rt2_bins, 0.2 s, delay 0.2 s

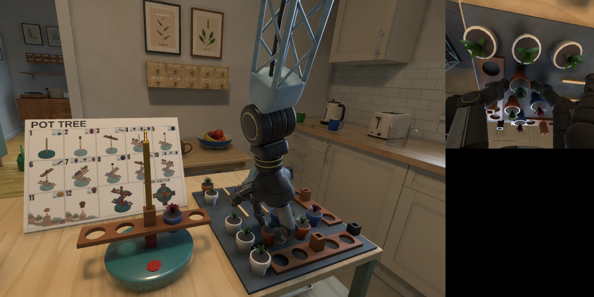R 579 -5 54, 0 -21 -98, 99 -16 4, 40, tips 0 -32 176, 30 124 157, 0 31 179, -30 124 157. Camera 285 389 399, 75 -59 -29, -60 -80 5

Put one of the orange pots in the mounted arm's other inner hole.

0 130 135 151 128 128 128 216 128 130 128 128 124 131 128 128 128 128 124 131
